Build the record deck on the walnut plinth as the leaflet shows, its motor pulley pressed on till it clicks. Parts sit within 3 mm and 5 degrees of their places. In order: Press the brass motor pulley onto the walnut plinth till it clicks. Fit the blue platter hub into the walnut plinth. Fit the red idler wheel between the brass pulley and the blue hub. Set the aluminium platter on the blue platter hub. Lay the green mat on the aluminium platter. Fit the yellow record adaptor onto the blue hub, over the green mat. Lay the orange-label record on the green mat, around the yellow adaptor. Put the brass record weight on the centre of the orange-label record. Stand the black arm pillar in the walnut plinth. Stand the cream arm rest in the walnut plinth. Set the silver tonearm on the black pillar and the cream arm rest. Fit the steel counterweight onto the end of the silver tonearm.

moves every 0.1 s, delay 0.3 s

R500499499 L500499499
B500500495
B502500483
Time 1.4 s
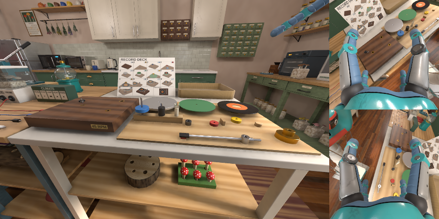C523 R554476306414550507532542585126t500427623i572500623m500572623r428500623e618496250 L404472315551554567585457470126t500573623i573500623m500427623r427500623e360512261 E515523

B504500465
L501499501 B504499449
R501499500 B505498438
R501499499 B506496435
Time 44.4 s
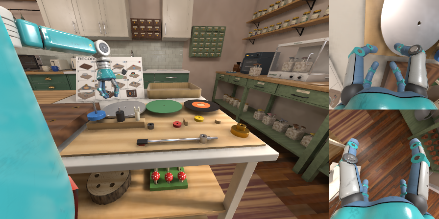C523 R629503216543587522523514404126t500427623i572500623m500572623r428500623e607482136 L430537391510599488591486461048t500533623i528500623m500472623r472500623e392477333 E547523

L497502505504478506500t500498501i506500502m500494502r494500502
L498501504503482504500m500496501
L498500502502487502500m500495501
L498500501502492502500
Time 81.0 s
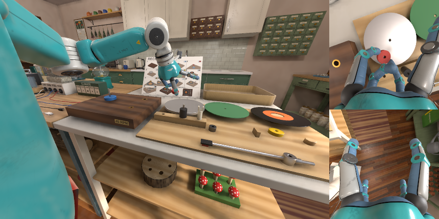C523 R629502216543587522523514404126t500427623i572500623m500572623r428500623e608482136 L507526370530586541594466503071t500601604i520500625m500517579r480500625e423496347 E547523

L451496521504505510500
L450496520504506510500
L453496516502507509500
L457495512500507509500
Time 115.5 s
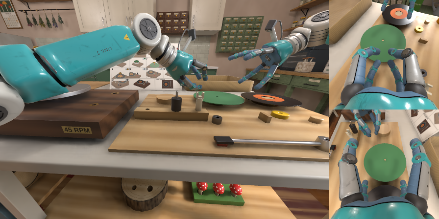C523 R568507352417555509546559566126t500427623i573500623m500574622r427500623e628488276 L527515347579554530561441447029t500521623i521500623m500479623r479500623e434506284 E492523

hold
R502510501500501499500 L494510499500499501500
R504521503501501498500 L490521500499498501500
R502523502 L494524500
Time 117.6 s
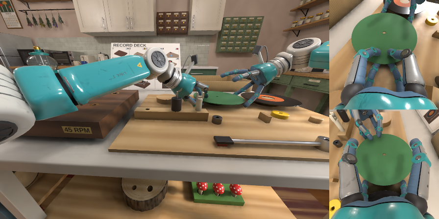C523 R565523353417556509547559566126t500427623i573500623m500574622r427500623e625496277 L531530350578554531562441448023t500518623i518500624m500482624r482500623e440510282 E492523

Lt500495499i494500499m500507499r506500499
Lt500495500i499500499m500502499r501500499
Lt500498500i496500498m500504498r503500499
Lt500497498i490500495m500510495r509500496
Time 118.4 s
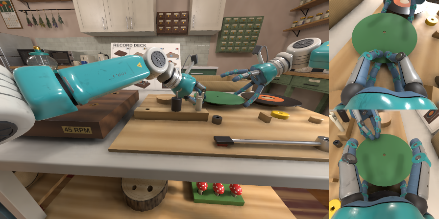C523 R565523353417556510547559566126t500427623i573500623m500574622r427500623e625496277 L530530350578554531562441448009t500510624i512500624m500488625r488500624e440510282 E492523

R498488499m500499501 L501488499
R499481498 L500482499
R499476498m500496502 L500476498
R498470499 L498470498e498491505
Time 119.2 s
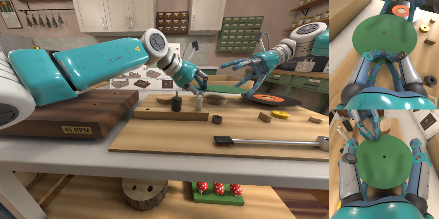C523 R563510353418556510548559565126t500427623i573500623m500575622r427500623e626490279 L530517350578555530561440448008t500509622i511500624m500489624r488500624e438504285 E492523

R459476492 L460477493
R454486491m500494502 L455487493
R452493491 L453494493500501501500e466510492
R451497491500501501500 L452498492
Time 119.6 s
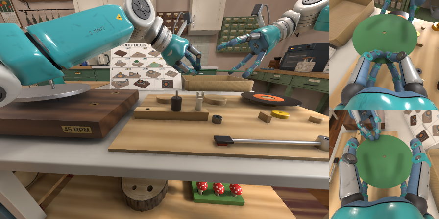C523 R552495352418557511549559564126t500427623i573500623m500574622r427500623e624484283 L518502349579554530561440448008t500509622i511500624m500488625r488500624e426500287 E492523

R451498490m500494503 L452500492500501500500
R451498490 L451500492t500498499i493499497r508499496
R451498491 L451500492499501500500
R451498491 L452500493
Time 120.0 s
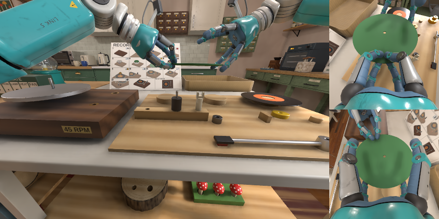C523 R533493349418557511550559564126t500427623i573500623m500574622r427500623e619485287 L500500346578555529561441447008t500509622i511500624m500488625r488500624e415504284 E492523

R452498491500501501500m500493503 L452500493500501500500
R451498490m500492503 L452500492500502500500e474505483
R451498490 L452501492e476504483
R451499491m500492503 L452501493e476502482
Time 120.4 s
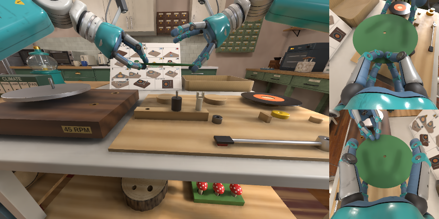C523 R509493345419557512550559564126t500427623i573500623m500575622r427500623e606485297 L476500343579554528560440447008t500509622i511500624m500488625r488500624e396507276 E492523

R451499491500501501500 L452500493e476500482
R451498491m500491503 L452500493500501501500e478499483
R451498491 L452501493
R451498491 L452501493
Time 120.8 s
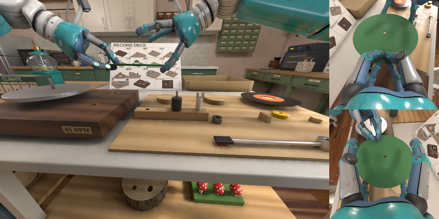C523 R488493342419557513551559563126t500427623i573500623m500574623r427500623e592483304 L454500340579554527559441446008t500509622i511500624m500488625r488500624e385508268 E492523

R451498491500501500500 L452500492500501500500
R450498491 L452500492t500499500i493499497m499511494r508499496
R450498491 L452501493499501500500i493499497m499511494r508499496
R452499491 L453501494i493499497m499511494r508499496
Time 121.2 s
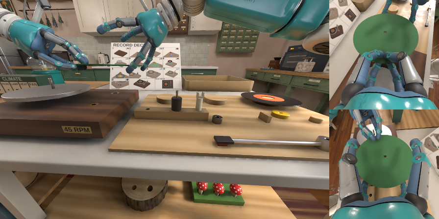C523 R466493339419556514551559562126t500427623i573500623m500574623r427500623e574481308 L433500337579555527559441445008t500509622i511500624m500488625r488500624e376506261 E492523

R454500492m500491503 L455502494i493499497m499511494r509499496
R458502493500501501500 L459504494i493499497m499511494r509499496
R463504493 L464506494500501500500i494499498m499511495r509499496
R470506495 L472508495i494499498m499511495r509499496
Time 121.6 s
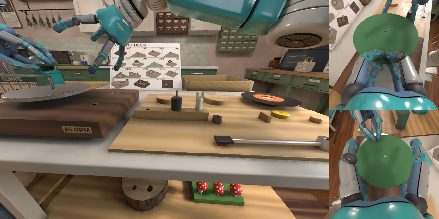C523 R445493336419557515552558562126t500427623i573500623m500574622r427500623e554478308 L411500334580554526558441445008t500509622i511500624m500488624r488500624e369503256 E492523

R478509496 L480510497i494498498m499511495r509499496
R486509497m500491504 L488511499i494498497m499512494r509498495
R493508499 L495511499i494498497m499512494r509498496
R497504500 L499507499i494498497m499512494r509498496
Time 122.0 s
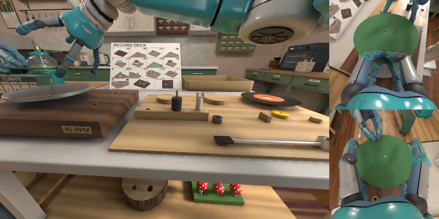C523 R430496333419557515553559562126t500427623i573500623m500573623r427500623e542478305 L397503332580554525558440444008t500509622i511500624m500488625r488500624e367501253 E492523

L501503500i494498497m499511494r509498496
R500499499 Li494498497m499511494r509498495
Li494498497m499511494r509498495
Li494498498m499511495r509498496
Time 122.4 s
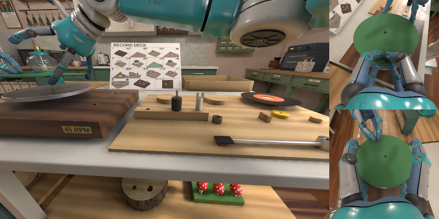C523 R427499333419557516553559562126t500427623i573500623m500574623r427500623e540479304 L394506332580554525558440444008t500509622i511500624m500488625r488500624e367501253 E492523

R500499499 L502501499i494498498m499511495r509498496
R500500498501500500500m500489503 L502502498501500500500i494498498m499511495r509498496e502506499
R500501498 L502503498i494498497m499512494r509498495
R499501499 L502503499i494498497m499512494r509498495
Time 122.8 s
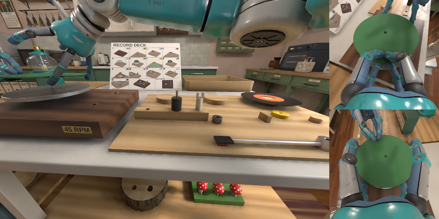C523 R427500333419557516553559562126t500427623i573500623m500574623r427500623e540479304 L393506332580554525558441444008t500509622i511500624m500488624r488500624e366502252 E492523

R500501499 L502503500i494498497m499512494r509498495
R500501499 L502503500i494498498m499512494r509498496
R500502500 L502504500i494498498m499511494r509498496
R500503500 L502505500i494498498m499512494r509498496
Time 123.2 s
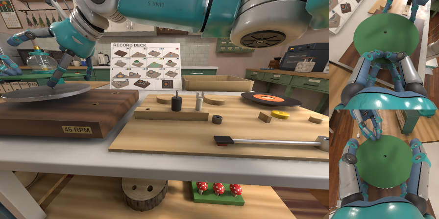C523 R427500332419557516553558562126t500427623i573500623m500572623r427500623e540480304 L393507331580554525558441443008t500509622i511500624m500488625r488500624e367503252 E492523

R500504499m500492503 L502506500i494498497m499512494r509498495
R500505499 L502507500i494498497m499512494r509498495
R500506500 L502508500i494498497m499512494r509498495
R501506501m500495502 L502509500t500497499i492500496m500510495r508500496
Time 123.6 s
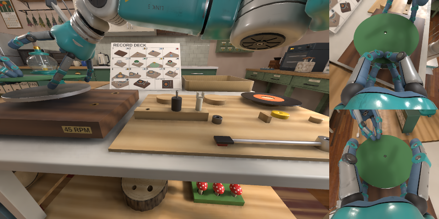C523 R427502332419557516553558562126t500427623i573500623m500572623r427500623e540481304 L393509331580554525557441443008t500509622i511500624m500488625r488500624e367504252 E492523

R501502500501500501500m500496502 L502507500
Rm500498502 L502506500
Rm500498501
Rm500498501 L502502500
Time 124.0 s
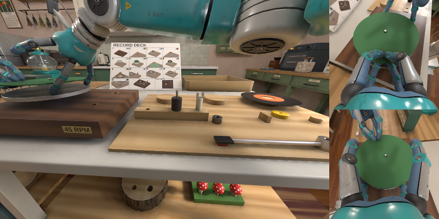C523 R427505332419556516553558562126t500427623i573500623m500569624r427500623e540483304 L393512331580554525557441443008t500509622i511500624m500488625r488500624e367505251 E492523

hold
Rm500498501
Lt500498499i494500497m500508496r507500497
R503498499m500498500 L502501500500500501500t500499500i498500499m500503499r502500499
R505498498 L502500500t500501500i501500500m500499500r499500500
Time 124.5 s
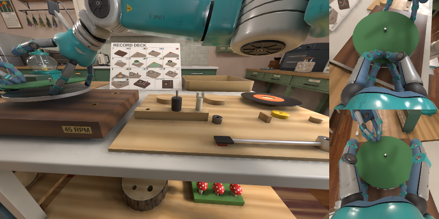C523 R427505332419556517552558562126t500427623i573500623m500572624r426500623e540483304 L393512331580554525557441443008t500509623i511500624m500487625r488500624e367505251 E492523

R507499498m500499500 L501499500t500503500i502500500m500498500r498500500
R508499499 L500498499t500504500i504500500m500497499r497500499
R508499499m500501499 L497498498t500505500i505500500m500496499r496500499
R507498498m500502499 L493497497t500512500i512500500m500489499r489500499
R506497498 L491497497t500519501i518500500m500482499r482500500
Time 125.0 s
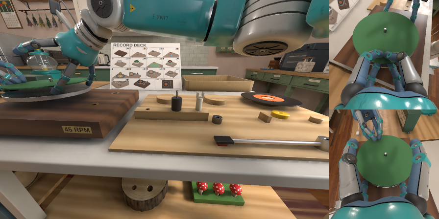C523 R428505332419556516552558562126t500427623i573500623m500570624r426500623e542483304 L393512331580554525558441443011t500510622i512500624m500486625r486500624e367505251 E492523

R507493498 L492496497t500525501i524500500m500477499r477500500
R508485498m500501500 L492495496r481500500
R507477498m500501500 L492492496r487500500
R504475498 L493485497m500496500r495500500
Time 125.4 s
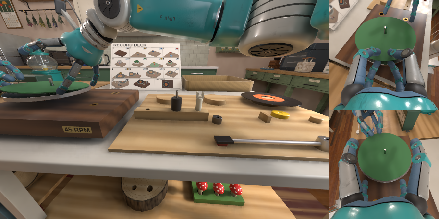C523 R432505332419556517552558562126t500427623i573500623m500572623r426500623e545483305 L391512331580554525558441443033t500523623i522500623m500477624r477500623e367504251 E492523

R504477498500500499500 L494480497r499500500
R512475499500503494500 L497483498
R523473499499507489500 L500488499
R536477498499510485500 L501489499
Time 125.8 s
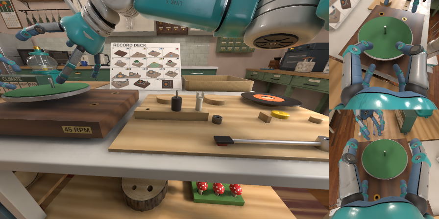C523 R434497331419556517552558562126t500427623i573500623m500573623r426500623e548479307 L388508330580554525558441443068t500541624i540500624m500460623r459500623e365502251 E492523

R547485498500512483500 L503489499500500501500
R552492499501513484500 L505490499501499504500
R553496500501513485500 L507493499501498507500
R553497500501513486500 L508495500502497509500
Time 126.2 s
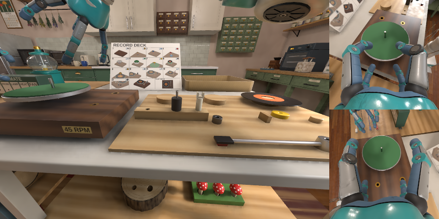C523 R444487331430567523566550556126t500427623i573500623m500573623r426500623e552467308 L387503329580554525558441443068t500541624i541500623m500459623r459500624e365499251 E492523

R553498501501513488500 L509495500502497510500
R553499504501512491500 L510495500502497512500
R553499506501511494500 L511495500502497513500
R553499507500511496500 L512495500503496514500
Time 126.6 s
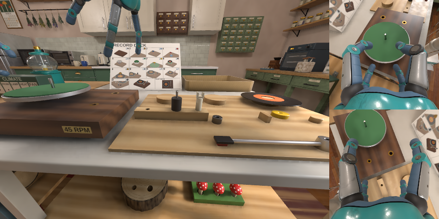C523 R468485331453580536585532541126t500427623i573500623m500573623r426500623e565457308 L389500330574561528564448444068t500541624i541500623m500459623r459500624e363497250 E492523

R552498508499511498500 L512495499503496514500
R552498510499511498500 L512495499503496514500
R553499511499510498500 L514495500503497514500e501495504
R553498509499510498500 L515495501503497514500
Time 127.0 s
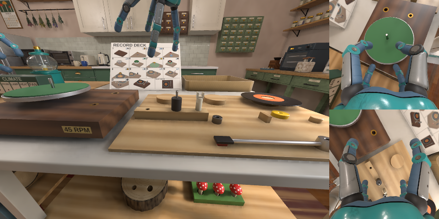C523 R492485334468584544594523525126t500427623i573500623m500573623r426500623e581454306 L394499330559573534576464446068t500541624i541500623m500459623r459500624e362495249 E492523

R553498506499511498500 L517496501503496513500
R553498503499511499500 L520496500503496513500
R553499500498510499500 L522495501503496513500
R554498498497510499500 L523495501503496513500
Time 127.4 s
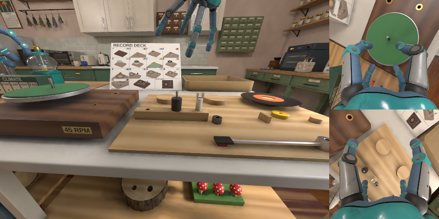C523 R516485338477585547597521509126t500427623i573500623m500573623r426500623e599454300 L399498331540582540584484449068t500541623i541500623m500459623r459500624e362492250 E492523

R554498496497510499500 L523497501503497513500
R553498493497511499500 L520497501503497511500
R552498492497511498500 L517497500503497510500
R551498491498511497500 L513497500502498509500
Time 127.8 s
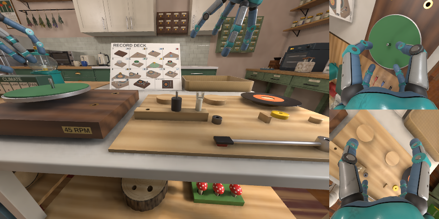C523 R540485338486587548598520493126t500427623i573500623m500573623r426500623e615454289 L408496331521586546589503454068t500541623i541500623m500459623r459500624e364488255 E492523

R550498490500510497500 L511498500502498508500
R543498490501509497500 L509498500502498506500
R536499492501508497500 L507498500502499505500
R526499495501506497500 L505498500501499504500
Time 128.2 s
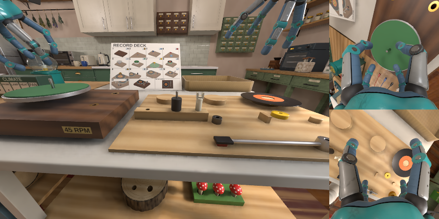C523 R566485334497589546595517474126t500427623i573500623m500573623r426500623e630452271 L416496332503586551589521459068t500541624i541500623m500459623r459500624e369485263 E492523

R518498496501504498500 L504498499501499503500e501494503
R509498497501502499500
L500499499
hold
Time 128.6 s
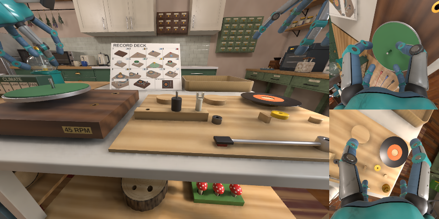C523 R581485331505588547592514464126t500427623i573500623m500573623r426500623e635450261 L419495332496585553588528461068t500541623i541500623m500459623r459500624e371483265 E492523

hold
hold
R500499499 B493500504
B482500510
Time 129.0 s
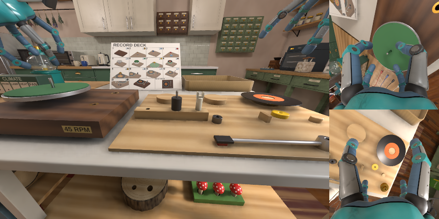C523 R582484330506588548592513463126t500427623i573500623m500573623r426500623e635450260 L419495332495585553588529461068t500541623i541500623m500459623r459500624e370482265 E492523

B471500517
B460500524
R500498499 L500498498 B450500531
B443500535
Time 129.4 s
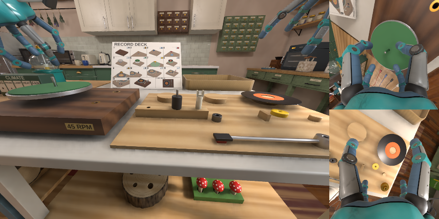C523 R582485330506588547592513463126t500427623i573500623m500573623r426500623e635450259 L419495332495585553588529461068t500541623i541500623m500459623r459500624e370482262 E492523

R500498498 B439500539
B437501543
L499499499 B438501546
R500499500 B442501548
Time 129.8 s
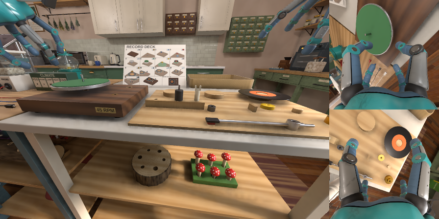C523 R582484331506588547592513463126t500427623i573500623m500573623r426500623e635450259 L419495332496585553588529461068t500541623i541500623m500459623r459500624e370482260 E492523

B448501547
B456501545
B467502541
B479502535
